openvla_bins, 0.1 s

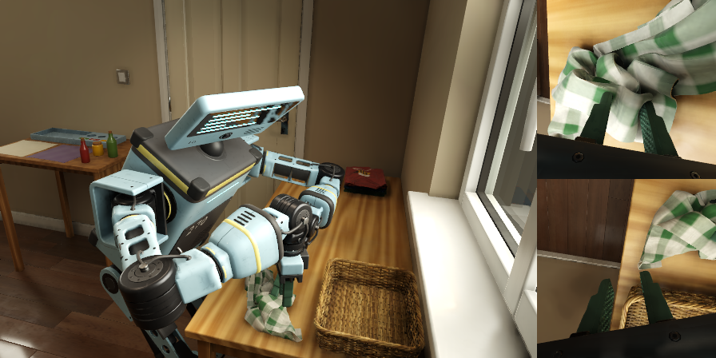R 39 267 888, -3 93 36, -13 -36 92, 32. L 27 320 1105, -36 93 -4, 36 18 92, 33. Base. Camera 1508, 3 -93 -37

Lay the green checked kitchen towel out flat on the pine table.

128 130 125 128 117 124 74 128 129 129 134 133 122 73 128 128 128
